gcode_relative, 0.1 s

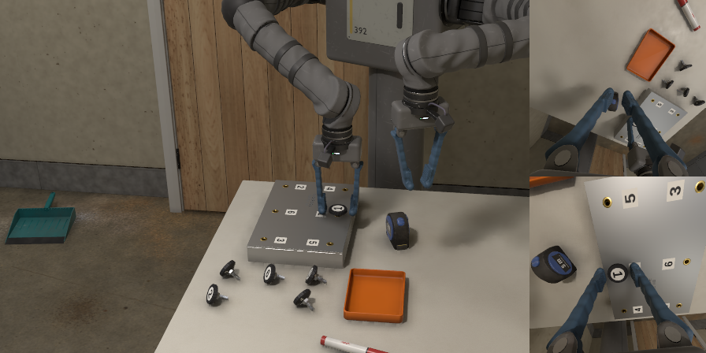R 487 116 862, 0 0 -100, 43 -91 0, 49. L 541 329 1006, 0 0 -100, 70 -71 0, 18. Camera 1888 979 1776, -71 -54 -45, -58 81 -5

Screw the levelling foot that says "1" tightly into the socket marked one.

T1 G91 G1 X0.0 Y0.0 Z0.0 A0.0 B0.0 C-6.0 S31.2
